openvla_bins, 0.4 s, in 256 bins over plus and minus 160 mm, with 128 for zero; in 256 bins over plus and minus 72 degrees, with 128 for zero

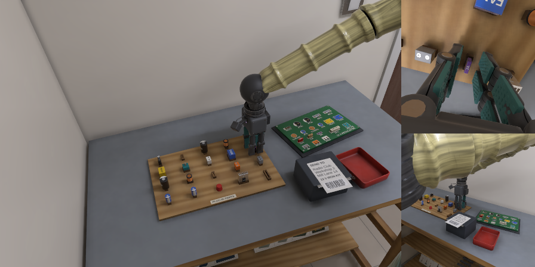R 180 43 1039, 10 75 65, -26 -61 74, 26. Base. Camera 766, -9 -75 -65

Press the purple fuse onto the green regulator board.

128 129 128 128 128 128 3 128 128 128
